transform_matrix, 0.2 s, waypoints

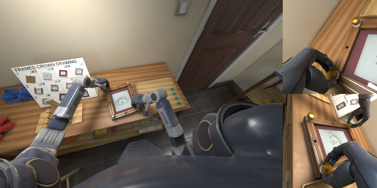R 380 -56 857, 0 -1 -100, 59 81 0, 28, tips 14 25 125, 24 68 126, 6 67 125, -10 40 60, -21 39 55. L 593 159 855, -1 0 -100, -87 50 1, 17, tips 14 -30 125, 24 -62 126, 7 -63 125, -10 -40 61, -21 -39 55. Base. Head -13 57. Camera 101 -15 1467, 53 -12 -84, -22 -97 0
right matrix: -0.807 0.591 0.003 0.380 0.591 0.807 -0.006 -0.056 -0.005 -0.003 -1.000 0.857; gripper: 0.028; thumb: 0.014 0.025 0.125; index: 0.024 0.068 0.126; middle: 0.006 0.067 0.125; ring: -0.010 0.040 0.060; little: -0.021 0.039 0.055
left matrix: -0.496 -0.868 -0.006 0.593 -0.868 0.496 0.003 0.159 0.000 0.007 -1.000 0.855; gripper: 0.017; thumb: 0.014 -0.030 0.125; index: 0.024 -0.062 0.126; middle: 0.007 -0.063 0.125; ring: -0.010 -0.040 0.061; little: -0.021 -0.039 0.055
base: 0.000 0.000 0.000
head: -0.227 1.000

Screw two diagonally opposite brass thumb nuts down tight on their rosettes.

right matrix: -0.977 0.211 0.004 0.379 0.211 0.977 -0.005 -0.055 -0.005 -0.004 -1.000 0.857; gripper: 0.027; thumb: 0.015 0.026 0.124; index: 0.024 0.067 0.125; middle: 0.006 0.068 0.125; ring: -0.010 0.040 0.064; little: -0.021 0.039 0.057
left matrix: -0.801 -0.599 -0.005 0.593 -0.599 0.801 0.005 0.159 0.001 0.007 -1.000 0.854; gripper: 0.002; thumb: 0.016 -0.043 0.122; index: 0.023 -0.056 0.124; middle: 0.006 -0.057 0.123; ring: -0.010 -0.040 0.059; little: -0.021 -0.039 0.053
head: -0.225 0.999
